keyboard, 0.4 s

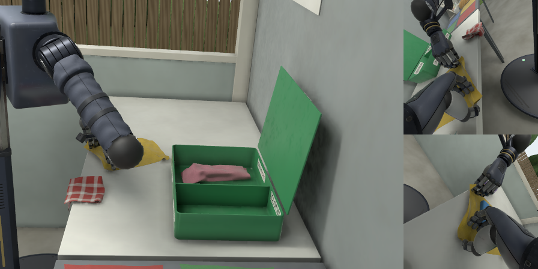R -258 811 1582, 19 98 8, -36 -1 93, 34, tips 15 22 124, 21 72 125, 4 71 125, -13 70 122, -27 74 109. L -369 812 1741, 8 100 5, -53 0 85, 36, tips 15 -21 124, 21 -72 125, 4 -72 125, -13 -71 122, -28 -76 110. Base. Camera 832, 3 39 92, 100 -8 0

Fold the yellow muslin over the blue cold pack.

R> x12 thumb 0 4 0 index 0 -5 0 middle 0 -6 0 ring 0 -7 0 little 0 -5 0 L> x10 thumb 0 -2 0 index 0 5 0 middle 0 5 0 ring 0 7 0 little 0 6 0
